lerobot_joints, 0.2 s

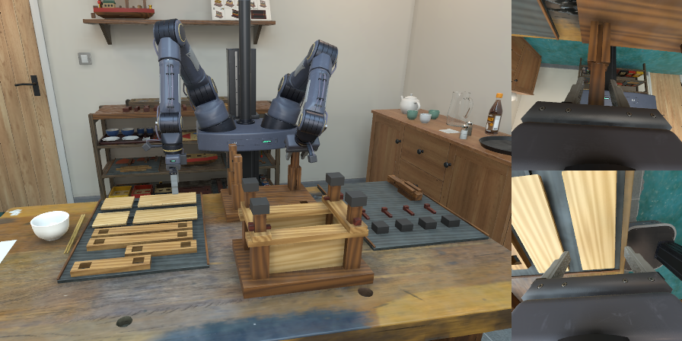R joints 6 43 -18 107 -15 26 84, 429 -323 76, 0 0 -100, -100 0 0, 103. L joints -6 64 1 69 -9 95 19, 431 115 160, -71 -1 -70, 1 -100 1, 47. Torso joints 567. Base. Camera 1673 -254 562, -93 16 -34, 18 98 0
{"right_j1.pos": 6.3, "right_j2.pos": 43.1, "right_j3.pos": -18.1, "right_j4.pos": 106.5, "right_j5.pos": -15.2, "right_j6.pos": 25.7, "right_j7.pos": 84.1, "right_grip.pos": 94, "left_j1.pos": -6.3, "left_j2.pos": 64.0, "left_j3.pos": 1.4, "left_j4.pos": 69.3, "left_j5.pos": -9.3, "left_j6.pos": 94.5, "left_j7.pos": 19.5, "left_grip.pos": 42, "t1.pos": 567.0, "forward.pos": 0.0, "left.pos": 0.0, "turn_left.pos": 0.0}

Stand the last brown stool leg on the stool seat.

{"right_j1.pos": 6.3, "right_j2.pos": 43.0, "right_j3.pos": -18.1, "right_j4.pos": 106.6, "right_j5.pos": -15.2, "right_j6.pos": 25.7, "right_j7.pos": 84.1, "right_grip.pos": 94, "left_j1.pos": -6.7, "left_j2.pos": 62.7, "left_j3.pos": 1.4, "left_j4.pos": 69.0, "left_j5.pos": -9.5, "left_j6.pos": 94.4, "left_j7.pos": 19.4, "left_grip.pos": 47, "t1.pos": 567.0, "forward.pos": 0.1, "left.pos": 0.1, "turn_left.pos": 0.0}
